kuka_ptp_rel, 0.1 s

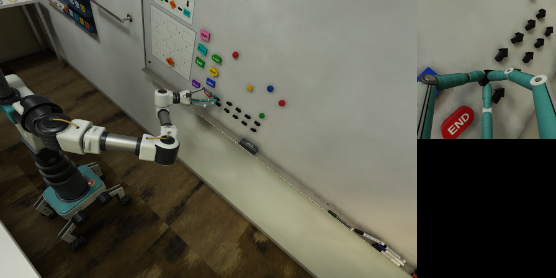R joints 92 58 -107 108 -7 -91 -96, 758 -439 1030, 78 -63 -5, -30 -30 -90, 9, tips 0 -11 199, 7 4 198, -10 7 199. Torso joints 254. Base. Camera -44 -821 1819, 56 24 -79, 60 -78 19

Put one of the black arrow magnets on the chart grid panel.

PTP_REL {A1 0.37, A2 -0.15, A3 1.71, A4 2.81, A5 2.50, A6 0.56, A7 4.31}
GRIP(0.0)
